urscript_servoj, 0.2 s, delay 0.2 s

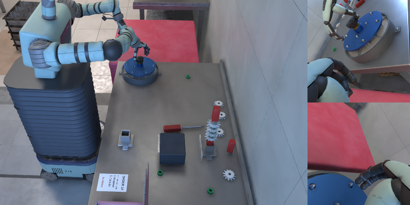R joints 106 23 -92 92 77 -57 78, 485 135 108, -1 -1 -100, 72 70 -1, 75, tips 2 -13 100, 18 74 106, 4 74 106. L joints -5 60 20 133 104 -88 11, 362 326 103, 1 0 -100, -73 69 0, 27, tips 13 -12 90, 13 -66 91, 5 -36 62. Torso joints 187. Base. Camera 620 -1264 1089, -3 72 -69, 100 4 0
servoj([1.8460, 0.4088, -1.6101, 1.6111, 1.3399, -0.9953, 1.3588]) # right
rq_move(19) # right
set_thumb([0.002, -0.013, 0.100]) # right
set_index([0.018, 0.074, 0.106]) # right
set_middle([0.004, 0.074, 0.106]) # right
servoj([-0.0875, 1.0398, 0.3429, 2.3201, 1.8114, -1.5353, 0.1903]) # left
rq_move(170) # left
set_thumb([0.013, -0.012, 0.090]) # left
set_index([0.013, -0.066, 0.091]) # left
set_middle([0.005, -0.036, 0.062]) # left
set_torso([0.187])
set_base([0.000, 0.000, 0.0000])

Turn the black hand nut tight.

servoj([1.8325, 0.4236, -1.6153, 1.5064, 1.3952, -0.9207, 1.1995]) # right
rq_move(54) # right
set_thumb([0.015, -0.002, 0.103]) # right
set_index([0.018, 0.075, 0.106]) # right
set_middle([0.004, 0.075, 0.106]) # right
servoj([-0.0714, 1.0470, 0.3271, 2.3175, 1.8059, -1.5360, 0.2033]) # left
set_index([0.013, -0.067, 0.091]) # left
set_base([0.000, 0.001, 0.0013])
